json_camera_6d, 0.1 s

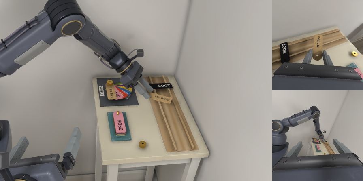R -175 99 638, 10 -54 84, 95 -19 -23, 110. L 47 7 1222, 65 70 28, -28 57 -78, 35. Base. Camera 825, 10 -79 -61
{"right": {"position": [-0.175, 0.099, 0.638], "rotation": [-0.282, -0.821, -0.497, 0.954, -0.187, -0.233], "gripper": 0.110}, "left": {"position": [0.047, 0.007, 1.222], "rotation": [0.703, -0.429, -0.567, -0.279, 0.567, -0.775], "gripper": 0.035}, "base": [0.000, 0.000, 0.000]}

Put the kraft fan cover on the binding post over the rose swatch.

{"right": {"position": [-0.175, 0.099, 0.637], "rotation": [-0.283, -0.820, -0.497, 0.954, -0.187, -0.234], "gripper": 0.110}, "left": {"position": [0.031, 0.014, 1.212], "rotation": [0.667, -0.373, -0.645, -0.425, 0.520, -0.741], "gripper": 0.027}, "base": [0.000, 0.000, 0.000]}
